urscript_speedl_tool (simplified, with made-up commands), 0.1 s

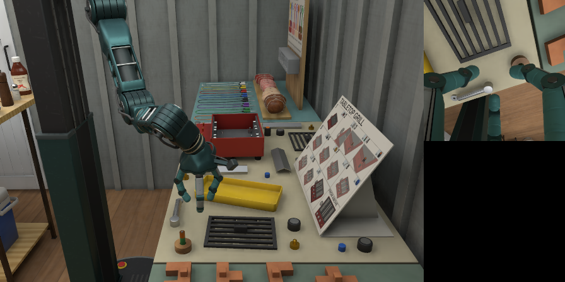R -49 512 823, -2 100 1, -82 -1 -57, 50, tips 0 -33 153, 29 17 152, -29 17 153. Base. Camera 627, -1 39 92, 100 3 0

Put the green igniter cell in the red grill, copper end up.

speedl(in_tool([0.049, 0.170, 0.022, 0.02, 0.04, 0.25]), a=5)
rq_move(168)
set_thumb([0.000, 0.000, 0.000])
set_index([0.000, 0.000, 0.000])
set_middle([0.000, 0.000, 0.000])
set_base([0.000, 0.000, 0.00])
